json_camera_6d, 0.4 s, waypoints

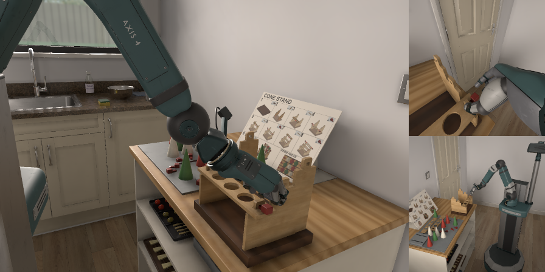R 128 123 610, 28 60 75, 80 29 -53, 30, tips 15 16 124, 15 78 126, 6 43 74. Base. Camera 473, 4 -95 -31
{"arm": {"position": [0.128, 0.123, 0.610], "rotation": [0.536, -0.746, 0.395, 0.797, 0.291, -0.530], "gripper": 0.030, "thumb": [0.015, 0.016, 0.124], "index": [0.015, 0.078, 0.126], "middle": [0.006, 0.043, 0.074]}, "base": [0.000, 0.000, 0.000]}

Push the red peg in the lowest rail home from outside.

{"arm": {"position": [0.125, 0.125, 0.612], "rotation": [0.432, -0.895, -0.112, 0.658, 0.398, -0.639], "gripper": 0.029, "thumb": [0.016, 0.017, 0.124], "index": [0.015, 0.078, 0.126], "middle": [0.006, 0.044, 0.074]}, "base": [0.000, 0.000, -0.001]}
